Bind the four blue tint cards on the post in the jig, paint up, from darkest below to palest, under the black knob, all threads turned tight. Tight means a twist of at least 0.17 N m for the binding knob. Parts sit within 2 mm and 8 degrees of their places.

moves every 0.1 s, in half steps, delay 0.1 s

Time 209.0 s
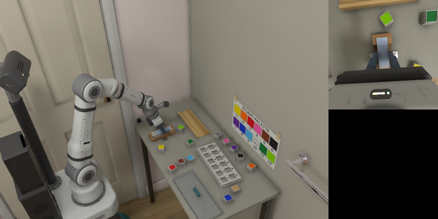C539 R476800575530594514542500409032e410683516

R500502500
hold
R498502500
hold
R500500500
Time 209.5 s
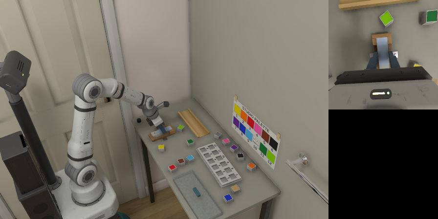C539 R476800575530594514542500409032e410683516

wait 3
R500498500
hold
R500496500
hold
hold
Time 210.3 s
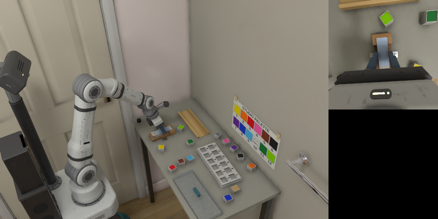C539 R476800575530594514542500409032e410683515

R500502498
hold
R500502500
hold
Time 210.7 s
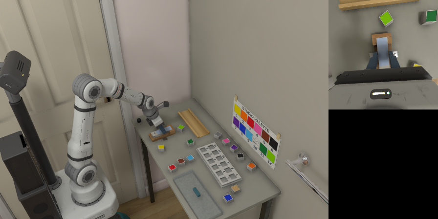C539 R476800575530594514542500409032e410683515

hold
hold
hold
hold
R500500500500500500508
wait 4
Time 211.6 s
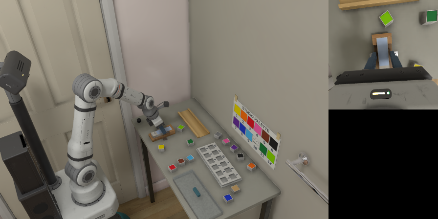C539 R476800575530594514542500409040e410683516

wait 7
R500490500
R500480500
R494472504500496500500
R488468508500492500505
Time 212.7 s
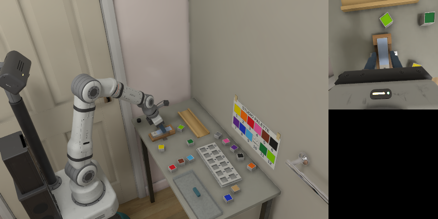C539 R476797575530594514543500410040e409683515

R480472516500484500500
R472480524500476500500
R466490530500470500500
R462496534498466500500
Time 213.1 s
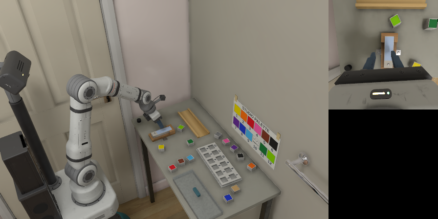C539 R471792579527594518555500416045e405681512

R460500534498466502500
R460500536500466502500
R458500534500466500500
R458498534500466500500
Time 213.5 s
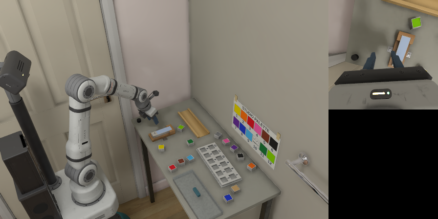C539 R462792586522595524574500433045e404681513

R458500534500466500500
R460500534500464502500
R458500534500464502500
R458500534500466500500
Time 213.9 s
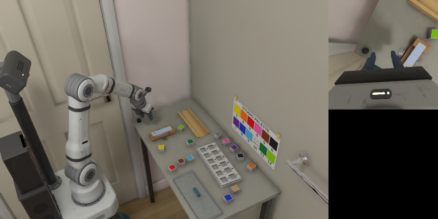C539 R453792594515595528589500454045e402681515

R458506534500472500500
R460514532500476500500
R466520530500484502500
R470522524500490502500
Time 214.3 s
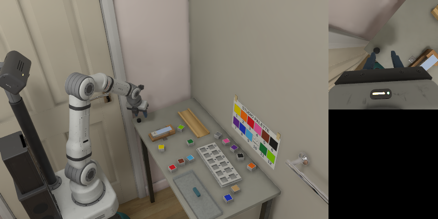C539 R445794601509595530596500473045e402682518

R478520518500496500500
R486514510
R494506504
hold
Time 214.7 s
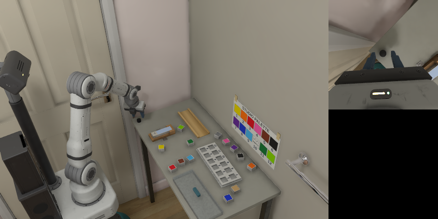C539 R441798604508595530597500476045e402683522

hold
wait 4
R500506500
R500512500500500500491
R500520500
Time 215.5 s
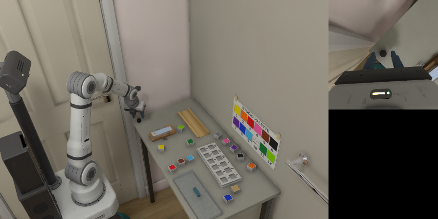C539 R441798604508595530597500475045e403684522

R498524500500502500500
R498526500
R500522500
R500516500
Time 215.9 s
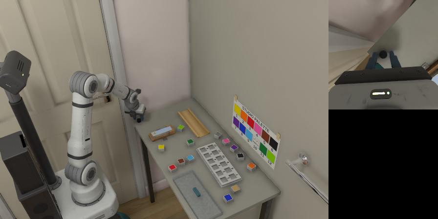C539 R440804604508595530597500475036e404685525

R500510500
hold
hold
R500500500500500500486
hold
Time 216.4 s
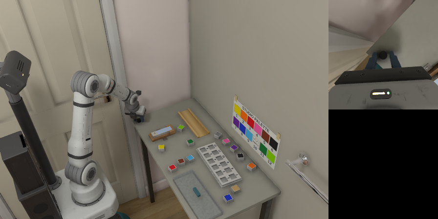C539 R440805604508595530597500475036e405685526

hold
hold
hold
hold
R500492498500500500497
